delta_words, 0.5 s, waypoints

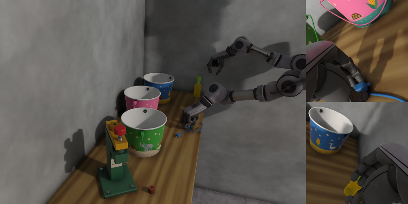R 386 428 1424, -14 99 -9, -83 -7 56, 26, tips 15 26 124, 22 67 126, 5 67 125, -11 40 66, -27 38 59. L 204 611 1081, -6 100 -6, 99 7 10, 14, tips 15 -31 124, 22 -59 126, 5 -60 126, -11 -40 66, -27 -38 59. Base. Camera 627, 2 41 91, 100 -4 0

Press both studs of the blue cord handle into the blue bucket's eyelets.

R right 0 open 1t500500500i500500500m500500500r500500499l500500500 L down 1 tipaway 0 close 14t502478493i499515496m500513495r500500497l500500498 B500500500
